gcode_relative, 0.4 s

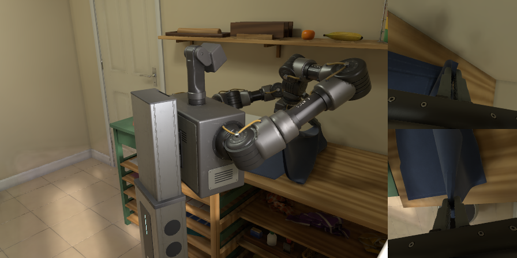R 438 -40 222, 8 23 -97, 40 -90 -18, 10. L 819 139 119, 70 -25 -67, 32 -72 61, 7. Base. Camera -491 -1010 704, 43 84 -34, 88 -47 -4

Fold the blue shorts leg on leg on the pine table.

T1 G91 G1 X-3.2 Y-24.6 Z-0.2 A0.2 B0.0 C-3.0 S6.1
T2 G91 G1 X5.7 Y-46.2 Z-0.7 A-0.2 B-0.3 C-3.0 S7.2
M100 (base) 0.0 0.0 2.9
